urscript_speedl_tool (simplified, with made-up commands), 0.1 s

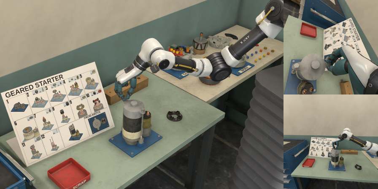R -20 900 1330, 0 100 0, -97 0 -26, 1, tips 15 40 124, 24 57 126, 6 55 125, -9 40 59, -21 40 54. Base. Camera 1107, 3 56 83, 100 -5 0

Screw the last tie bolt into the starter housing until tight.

speedl(in_tool([0.001, 0.004, -0.002, -0.03, 0.01, 1.99]), a=5)
rq_move(255)
set_thumb([0.000, 0.000, 0.000])
set_index([0.000, 0.000, 0.000])
set_middle([0.000, 0.000, 0.000])
set_ring([0.000, 0.000, 0.000])
set_little([-0.003, 0.008, -0.013])
set_base([0.000, 0.000, 0.00])
